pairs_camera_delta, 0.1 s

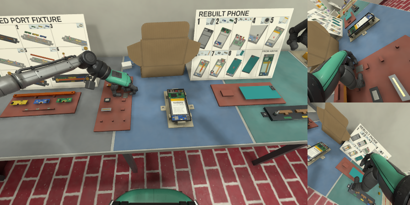R 358 -112 339, 0 61 79, -17 -78 60, 24, tips 17 20 106, 16 73 108, 6 44 74, -10 40 66, -21 39 59. L -129 -31 637, 2 60 80, -99 12 -7, 20, tips 17 -22 107, 17 -71 108, 6 -43 74, -10 -40 66, -21 -39 60. Base. Head 0 45. Camera 494, 0 -60 -80

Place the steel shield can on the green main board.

R: position x=+0 y=+0 z=+0 grip=-1 thumb thumb_x=+0 thumb_y=+0 thumb_z=+0 index index_x=+0 index_y=+1 index_z=+0 middle middle_x=+0 middle_y=+0 middle_z=+0 ring ring_x=+0 ring_y=+0 ring_z=+0 little little_x=+0 little_y=+0 little_z=+0 | L: position x=+0 y=+0 z=+0 grip=-7 thumb thumb_x=+1 thumb_y=-5 thumb_z=+0 index index_x=+1 index_y=+5 index_z=+0 middle middle_x=+0 middle_y=+0 middle_z=+1 ring ring_x=+0 ring_y=+0 ring_z=-1 little little_x=+1 little_y=+0 little_z=+0 | base forward=+0 left=+0 turn_left=+0.0 | head pan=+0.0 tilt=-0.1
